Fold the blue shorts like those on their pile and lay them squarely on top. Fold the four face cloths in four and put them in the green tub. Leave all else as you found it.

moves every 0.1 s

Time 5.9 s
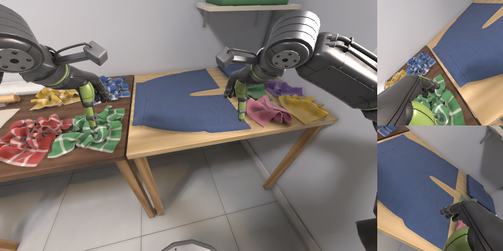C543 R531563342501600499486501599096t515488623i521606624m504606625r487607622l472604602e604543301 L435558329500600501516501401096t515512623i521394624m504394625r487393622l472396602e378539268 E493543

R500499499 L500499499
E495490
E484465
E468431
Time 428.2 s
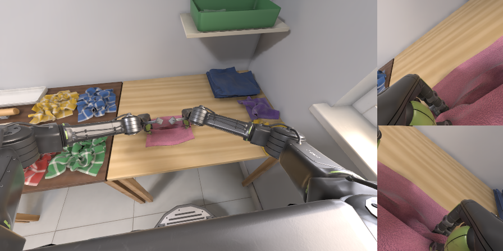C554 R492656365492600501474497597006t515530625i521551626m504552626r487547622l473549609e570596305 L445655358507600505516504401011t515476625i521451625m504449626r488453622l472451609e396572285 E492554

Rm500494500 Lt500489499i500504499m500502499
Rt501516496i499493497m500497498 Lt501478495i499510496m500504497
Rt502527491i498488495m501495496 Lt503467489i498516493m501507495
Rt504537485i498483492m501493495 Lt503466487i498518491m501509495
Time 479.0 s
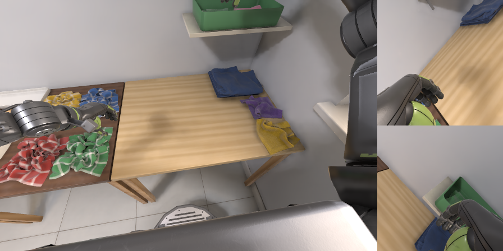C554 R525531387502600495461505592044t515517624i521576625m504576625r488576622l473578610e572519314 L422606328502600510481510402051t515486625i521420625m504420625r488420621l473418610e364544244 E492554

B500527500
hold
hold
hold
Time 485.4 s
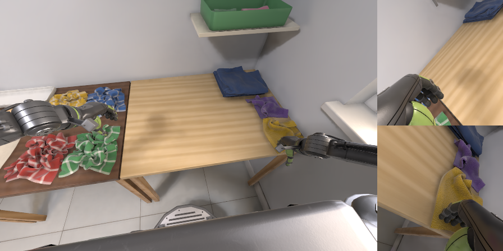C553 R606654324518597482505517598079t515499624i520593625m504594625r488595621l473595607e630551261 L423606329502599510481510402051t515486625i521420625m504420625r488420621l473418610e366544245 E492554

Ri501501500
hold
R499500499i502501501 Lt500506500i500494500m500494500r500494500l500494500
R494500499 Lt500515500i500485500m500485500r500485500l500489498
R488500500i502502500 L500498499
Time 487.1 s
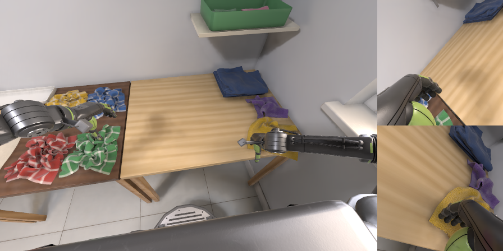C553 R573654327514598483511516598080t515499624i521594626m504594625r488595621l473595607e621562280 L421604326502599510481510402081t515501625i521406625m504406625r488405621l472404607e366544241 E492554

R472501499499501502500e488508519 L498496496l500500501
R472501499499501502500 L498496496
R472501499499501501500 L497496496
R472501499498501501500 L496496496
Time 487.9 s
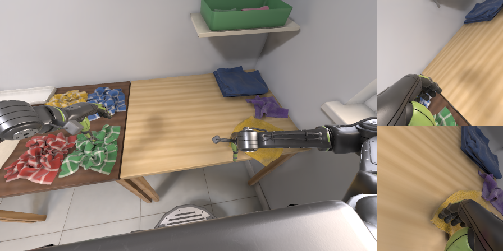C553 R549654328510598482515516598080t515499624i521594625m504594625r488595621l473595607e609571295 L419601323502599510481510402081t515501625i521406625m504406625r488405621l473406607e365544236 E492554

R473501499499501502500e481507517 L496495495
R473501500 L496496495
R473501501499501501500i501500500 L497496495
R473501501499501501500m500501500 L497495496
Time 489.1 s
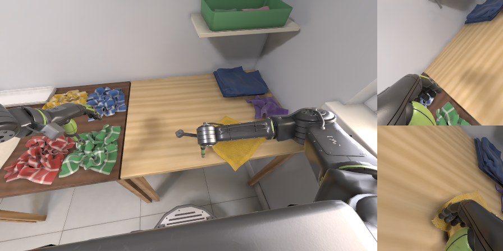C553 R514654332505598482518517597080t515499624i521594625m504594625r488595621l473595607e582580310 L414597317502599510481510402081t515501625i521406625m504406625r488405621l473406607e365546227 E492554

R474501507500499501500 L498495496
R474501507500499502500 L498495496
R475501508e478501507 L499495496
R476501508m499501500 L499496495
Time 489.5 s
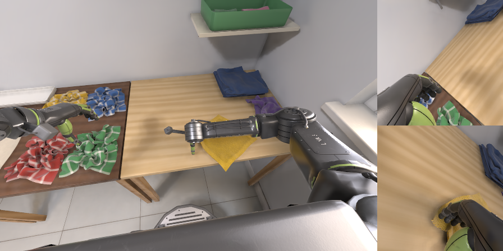C553 R503654336504598483517516597080t515499624i521594625m504594625r488595621l473595607e572582313 L413595316502599510481510402081t515501625i521406625m504406625r488405621l473406607e365546224 E492554

R476501508499500501500i501501501 L499496496
R476501508499500502500 L499496496
R476501509499499502500m500502501 L499496497
R476501509i501500500 L499497497
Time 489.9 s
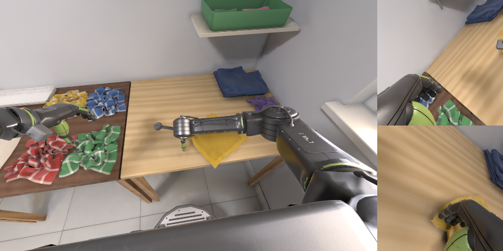C553 R492654340502599483517517597080t515499624i521595626m503594625r488595621l473595607e562583315 L412594314502599510481510402081t515501625i521406625m504406625r488405621l473406607e365547222 E492554

R476501510m501501501 L499497497
R476502510499499501500m501501500e475498503 L499497497
R476502510499498501500 L499497497
R477501511i502500499 L500497497
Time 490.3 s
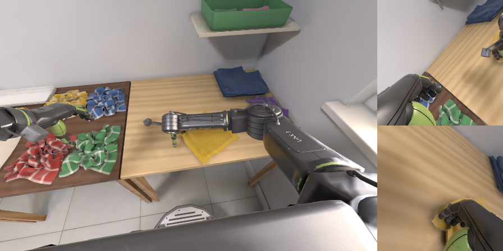C553 R481654344502599483516517597080t515499624i521594626m504594625r488595621l473595607e551582316 L411593313502599510481510402081t515501625i521406625m504406625r488405621l473406607e365547221 E492554

R477501511m501502500 L500497498
R477501512500499501500 L500497498
R477501513i501501500 L499497498
R477501513500498501500 L500497497
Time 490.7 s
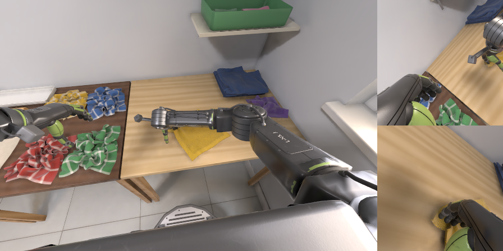C553 R471654350502599483515516598080t515499624i522594625m504594625r488595621l473595607e539582314 L411592312502599510481510402081t515501625i521406625m504406625r488405621l473406607e365547219 E492554

R477501513 L500497497
R479501513499499501500
R483501511 L501498499
R488501508 L501498499
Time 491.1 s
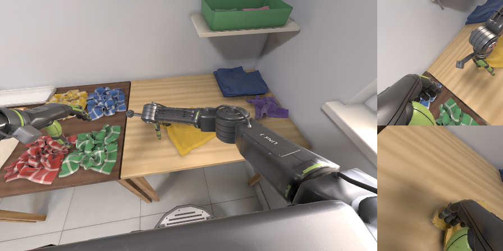C553 R462654355502599483514517598080t515499624i521594625m504594625r488595621l473595607e528581312 L410591312502599510481510402081t515501625i521406625m504406625r488405621l473406607e366548219 E492554

R494501504500499501500
Ri500501501 L501499499
hold
hold
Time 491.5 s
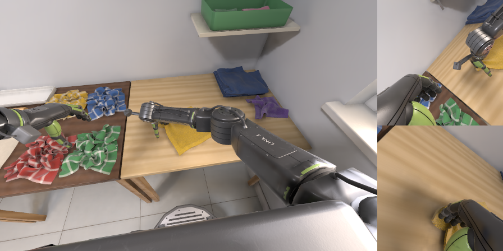C553 R460654356501599484513516598080t515499624i521594626m504594625r488595621l473595607e525581311 L410591312502599510481510402081t515501625i521406625m504406625r488405621l473406607e366548218 E492554

R502493499 L503501501
R502485499 L505504502500498501500
R503479500501498501500e509489508 L509507504500496500500
R504478500502495501500i500499499m500499500e513488509 L513510506500495500500
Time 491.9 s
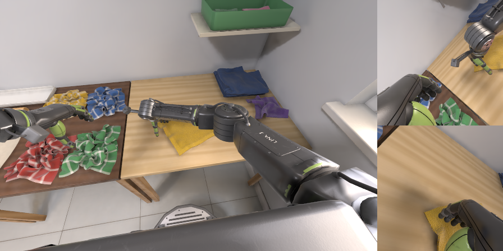C554 R460649356501599484512516598081t515499624i521595626m504596625r488595621l473595607e528579313 L412593313502600510484510402081t515501625i521406625m504406625r488405621l473406607e366547221 E492554

R510481501502492501500 L517512508500493500500
R517487502502490502500 L519514510500492500500
R524489505503489502500 L521516512499492499500
R529490507503489502500 L524517514499492499500
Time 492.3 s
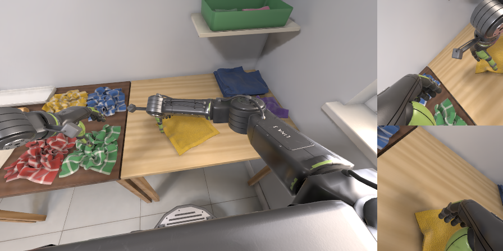C554 R466643358501599488497512599080t515499624i521594625m504595625r488595621l473595607e540576317 L419600318502600509495509401081t515501625i521406625m504406625r488405621l473406607e366545234 E492554

R534491508503488502500 L525518514499492500500e508494545
R536492509502488502500 L525518514500492500500
R537493509502489502500e542492501 L526518515500491500500
R535494509503489502500e538491499 L527519515499491499500
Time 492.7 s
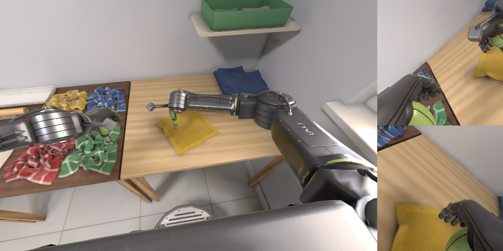C554 R481640362500600492480508598080t515499624i521594625m504595625r488595621l473595607e559573319 L430608325501600508508508401081t515501625i521406625m504406625r488405621l473406607e370543254 E492554

R533496508503488502500e536493496 L526519515499492499500
R530497507502489502500 L526518514500492499500
R526498506502491502500 L525517513500492499500
R522499506502492502500 L525517512500492500500
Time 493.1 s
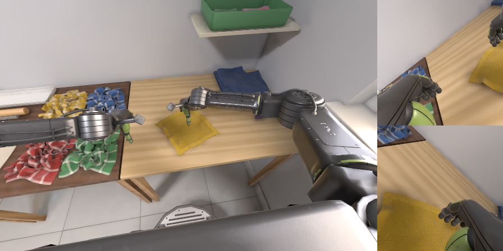C554 R493639366498600496464503593080t515499624i521594625m504595625r488595621l473595607e573571317 L440617332502600507520507402081t515501625i521406625m504406625r488405621l473406607e378548271 E492554

R520499506501493502500 L524517512500493500500
R520499505501494501500 L524517513500493499500e527511529
R519499505501494501500 L523517513500492499500
R518499505501493501500 L524516512500493499500
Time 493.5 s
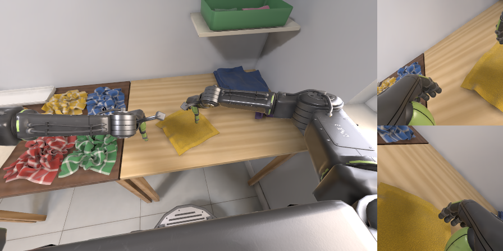C554 R501639369496600497454501589080t515499624i521594625m504595625r488595621l473595607e581570314 L451625338502600507532506405081t515501625i521406625m504406625r488405621l473406607e390553284 E492554

R517499505501494502500 L524516511500493499500
R516500504501494502500 L524517512500492499500
R515502504501494501500 L523517512500492499500
R514502505501494501500e506494499 L523516512500493499500e531513515
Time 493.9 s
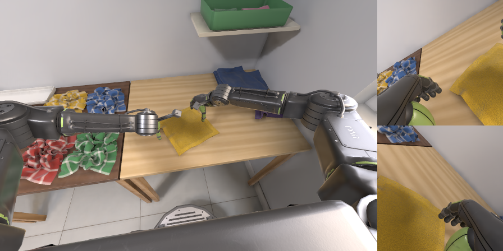C554 R508640372494600497446499584080t515499624i521594625m504595625r488595621l473595607e586568312 L461633344503600506543504410081t515501625i521406625m504406625r488405621l473406607e402561292 E492554

R513502504500493501500 L524516512500493499500
R512502503501494501500 L523516511500493499500
R509501503501495501500 L518513508500494499500
R506501502 L513509506500496500500
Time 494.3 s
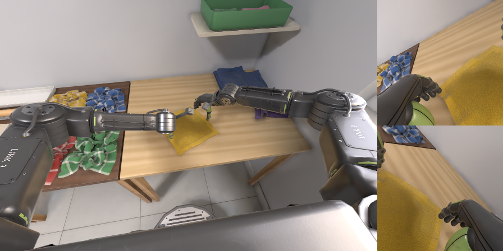C554 R513641374493600498438497579080t515499624i521594625m504595625r488595621l473595607e588567311 L470640349504600506551503414081t515501625i521406625m504406625r488405621l473406607e414567297 E492554

R501500500501498500500 L506504503500498500500
hold
R499498498500500500500
hold
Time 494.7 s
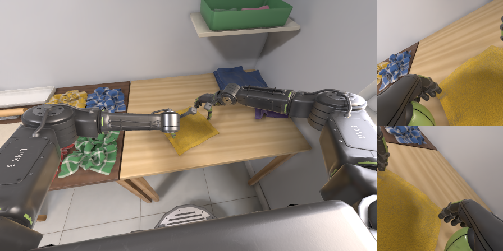C554 R514642374493600498437497578080t515499624i521594625m504595625r488595621l473595607e588567311 L472641350504600506553503415081t515501625i521406625m504406625r488405621l473406607e417568298 E492554

hold
R499499499
hold
L498498499
hold
L499499499
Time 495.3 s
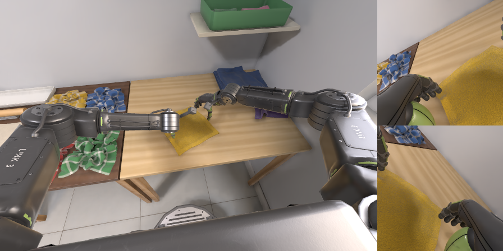C554 R514642374493600498437497578080t515499624i521594625m504595625r488595621l473595607e588567311 L472641350504600506553503415081t515501625i521406625m504406625r488405621l473406607e416568298 E492554

hold
hold
R499502499 L500502499
R499505499 L500505499
R499509499 L500508498
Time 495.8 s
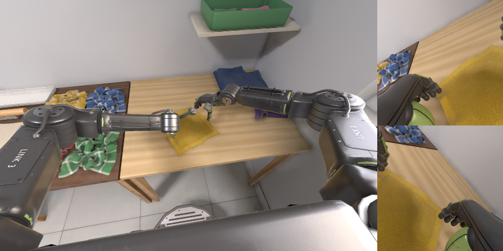C554 R514643374492600498437497578080t515499624i521594625m504595625r488595621l473595607e588567311 L472643350504600506553503415081t515501625i521406625m504406625r488405621l473406607e417569298 E492554

R498511499 L500510498501499500500
R498512499 L500512498
R499512500 L500512498500499500500e505505500
R498513500 L500511498e506504501
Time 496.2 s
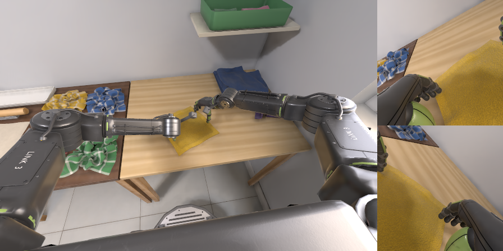C554 R513649375492600498437497578080t515499624i521594625m504595625r488595621l473595607e586570311 L472648350504600506554503416081t515501625i521406625m504406625r488405621l473406607e419572298 E492554

R498513499 L501511498500499500500
R498512500500499500500 L501512498
R499511500 L501512498
R499509499 L500509498
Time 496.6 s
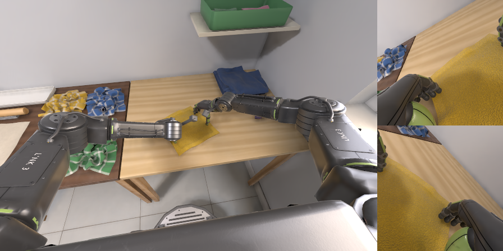C554 R513654375492600497436497577080t515499624i521594625m504595625r488595621l473595607e583574312 L473653349504600506555503416081t515501625i521406625m504406625r488405621l473406607e421575297 E492554

R499506499 L500506498501499500500
R499502499 L499503499
L499502499500500500500
hold
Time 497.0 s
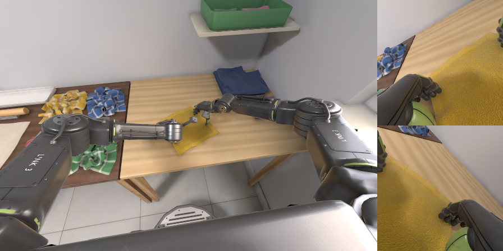C554 R512656376492600497436497577081t515499624i521594625m504595625r488595621l473595607e582575312 L473655350504600506555503417081t515501624i521406625m504406625r488405621l473406607e421576297 E492554

Lt501499500
Rt500506500i500493500m500495500r500494500l500489503 Lt501495500i500505500m500505500r500505500l500505502
Rl500488503
Ri500494500r500494500 Lt500494500i500505500m500505500r500505500l500505501
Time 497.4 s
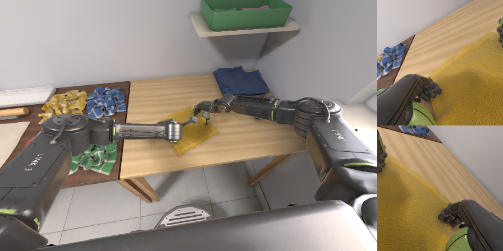C554 R512656376493600497436497577075t515501624i521589625m505592625r488590621l473587609e582574312 L473655350504600506555503417077t515501624i521409625m504408625r488409621l473410609e421576297 E492554

R499501499t500506500i500494500m499495500r500494500l500495500 Lt500493500i500505500m500505500r500505500l500504500
Rt500507500i500494500m499495500r500494500l500496500 Li500505500m500505500r500505500l500504500
Ri500494500m500495500r500494500 Lt500493500i500505500m500505500r500505500l500505500
Rt500507500i500494500m500495500r500495500l500496500 Lt500493500i500505500m500505500r500505500l500505500
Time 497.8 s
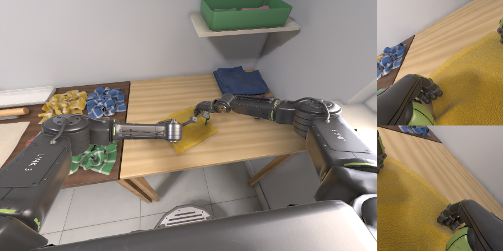C554 R512656376493600497436497577065t515505624i521582625m504587625r488584621l473581609e582575312 L473655350504600506555503417068t515497624i521415625m504413625r488415621l473415609e421576297 E492554

Rt500507500i500495500m500495500r500495500l500496500 Lt500493500i500505500m500505500r500505500l500505500
Ri500495500m500495500r500495500 Lt500493500i500505500m500505500r500505500l500504500
Rt500507500i500495500m500495500r500495500l500496500 Lt500493501i500505500m500505500r500505500l500505500
Rt500507500i500496500m500495500r500495500l500496500 Lt501492501i500505500m500505500r500505500l500505500
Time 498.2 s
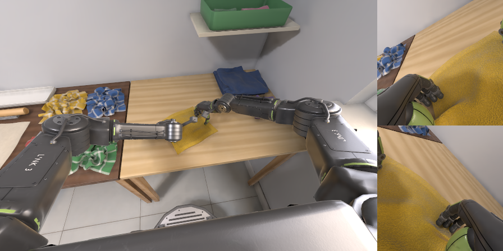C554 R512656376493600497436497577055t515509624i521576625m504581625r488578621l473576609e582575312 L473655350504600506555503417059t514493624i521420625m504418625r488421621l473422609e421576297 E492554

Ri500496500m500495500r500496500l500496500 Li500505500m500505500r500505500l500505500
Rt500506501i500496501m500495500r500496500l500496500 Li500505500m500505500r500505500l500505500
Rt500506501i500496501m500495500r500496500l500496500 Li500505500m500505500r500505500l500505500
Ri500495500m500495500r500496500l500495500 Lt500494500i500505500m500504500r500505500l500505500
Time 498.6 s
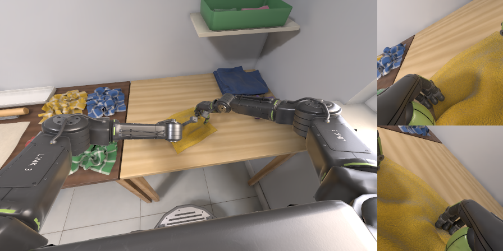C554 R512656376493600498436497577045t515514625i521571626m504576625r488572621l473571609e582575312 L473655350504600506555503417050t515490625i521426625m504424625r488427622l473428609e421576298 E492554

Rt500506500i500493500m500495500r500496500l500495500 Li500505500m500504500r500505500l500505500
Rt500507500i500493500m500495500r500496500l500495500 Lt500494500i500505500m500504500r500505500l500505500
Ri500494500m500495500r500496500l500495500 Lt500493500i500505500m500504500r500505500l500505500
Rt500507500i500493500m500495500r500496500l500494500 Li500505500m500504500r500505500l500505500
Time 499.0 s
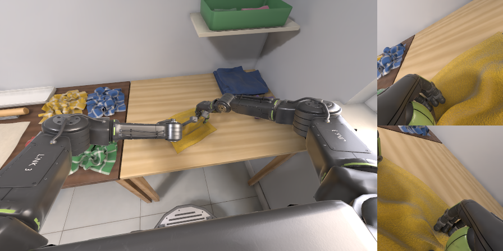C554 R512656376493600497436497577034t515518625i521564626m504570625r488567621l472565609e582575312 L473655350504600506555503417043t514488625i521432625m504429625r488433622l472434609e421576298 E492554

Rt500507500i500493500m500495500r500496500l500494500 Lt501493500i500505500m500504501r500505500l500505500
Rt500508500i500493500m500495500r499496500l500494500 Lt501492500i500505500m500504501r500505500l500505500
Rt500508499i500492499m500495500r499496500l500494500 Li500505500m500504500r500505500l500505500
Rt500509499i500492499m500495500r500496500l500494500 Lt500492500i500506500m500505500r500505500l500505500
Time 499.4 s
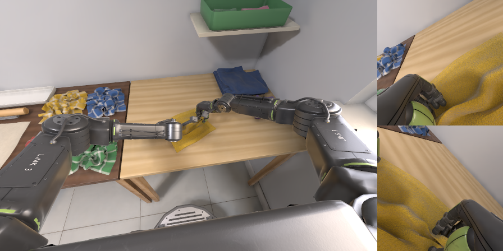C554 R512656376493600498436497577021t515524625i521556626m504564626r487563621l472558610e582575312 L473655350504600506555503417033t515483625i521438626m504433626r488439622l472440609e421576298 E492554

Rt500508500i500492499m500495500r500496500l500494500 Lt500492500i500506500m500505500r500505500l500505500
Rt500507500i500493499m500494500r500496500l500494500 Lt500491500i500506500m500505500r500505500l500505500
Rt500502499i499493498m500494499r500496500l500495500 Lt500491500i500506500m500505500r500505500l500505500
Rm500493499r500495500 Lt500491500i500507500m500505500r500505500l500506500
